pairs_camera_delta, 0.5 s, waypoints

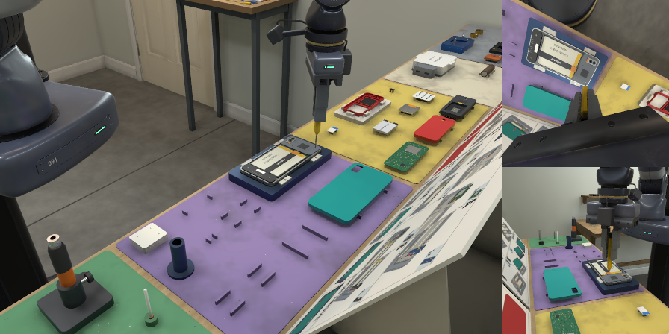R 125 -100 784, 1 84 55, -1 -55 84, 11. Base. Camera 449, -1 -83 -55

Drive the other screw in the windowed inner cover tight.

position x=-2 y=+2 z=-1 rotation rx=+0.9 ry=+56.1 rz=+36.9 grip=-11 | base forward=+0 left=+0 turn_left=+0.0
